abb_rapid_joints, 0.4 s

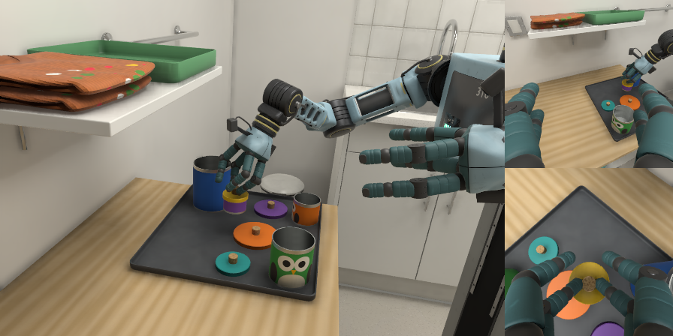R joints 54 21 -51 94 -138 82 -68, 592 -39 131, 48 26 -84, 49 -87 1, 30, tips 19 -23 131, 19 23 131, -19 15 130, -19 -15 130. L joints -15 42 54 138 98 -71 70, 413 314 336, 79 -55 -27, -58 -81 -5, 112, tips 19 66 131, 19 -66 131, -19 -66 131, -19 66 131. Torso joints 644. Base. Camera 612 739 499, -8 -92 -39, -100 6 6
T_ROB_R: MoveAbsJ [54.4,21.2,-50.7,93.6,-137.8,82.0,-67.6], vmax, fine, tool0;
T_ROB_R: g_MoveTo 29.9;
T_ROB_R: Set_thumb [18.6,-23.0,131.0];
T_ROB_R: Set_index [18.6,23.1,131.3];
T_ROB_R: Set_middle [-18.6,15.1,129.8];
T_ROB_R: Set_ring [-18.6,-14.8,129.7];
T_ROB_L: MoveAbsJ [-15.4,41.8,54.3,138.0,97.6,-70.6,69.7], vmax, fine, tool0;
T_ROB_L: g_MoveTo 111.7;
T_ROB_L: Set_thumb [18.6,66.1,131.0];
T_ROB_L: Set_index [18.6,-66.1,131.0];
T_ROB_L: Set_middle [-18.6,-66.1,131.0];
T_ROB_L: Set_ring [-18.6,66.1,131.0];
Set_torso [644.0];
Set_base [0.0,0.0,0.0];

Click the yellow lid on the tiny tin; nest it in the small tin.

T_ROB_R: MoveAbsJ [46.2,34.0,-47.6,120.4,-128.2,87.5,-70.3], vmax, fine, tool0;
T_ROB_R: g_MoveTo 29.5;
T_ROB_R: Set_thumb [18.6,-22.7,131.3];
T_ROB_R: Set_index [18.6,23.2,131.6];
T_ROB_R: Set_middle [-18.6,2.5,125.1];
T_ROB_R: Set_ring [-18.6,-2.4,125.1];
T_ROB_L: MoveAbsJ [-15.5,41.8,54.2,138.0,97.5,-70.6,69.6], vmax, fine, tool0;
Set_base [0.0,-0.1,0.0];
